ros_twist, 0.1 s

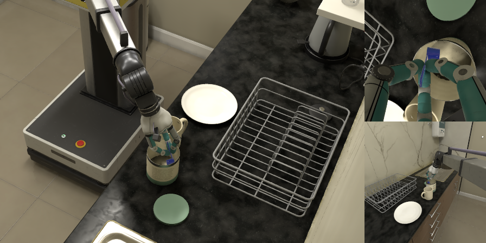R 563 688 130, -1 44 -90, 7 -90 -43, 2, tips 0 -10 145, 8 4 146, -9 3 145. Camera 1471 1120 1344, -62 -27 -73, -46 88 6

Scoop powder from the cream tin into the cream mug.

twist: {linear: {x: 0.000, y: 0.000, z: 0.000}, angular: {x: 0.00, y: 0.00, z: 0.00}}
gripper: {position: 0.000}
thumb: {thumb_x: 0.000, thumb_y: 0.000, thumb_z: 0.000}
index: {index_x: 0.000, index_y: 0.000, index_z: 0.000}
middle: {middle_x: 0.000, middle_y: 0.000, middle_z: 0.000}
